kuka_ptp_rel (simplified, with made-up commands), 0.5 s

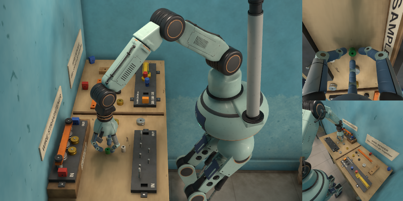R joints -23 39 85 -4 48 76, 507 227 32, 0 0 -100, 65 -76 0, 34, tips 0 -25 146, 22 13 146, -22 12 146. Torso joints 269. Base. Camera 557 1421 1132, -15 -79 -59, -98 18 1

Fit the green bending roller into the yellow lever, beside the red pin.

PTP_REL {A1 0.06, A2 0.98, A3 0.11, A4 -0.06, A5 -1.08, A6 0.04}
GRIP(20.5)
SET_thumb({thumb_x 0.0, thumb_y 4.5, thumb_z 1.3})
SET_index({index_x -3.4, index_y -2.1, index_z 1.4})
SET_middle({middle_x 3.5, middle_y -1.5, middle_z 1.3})
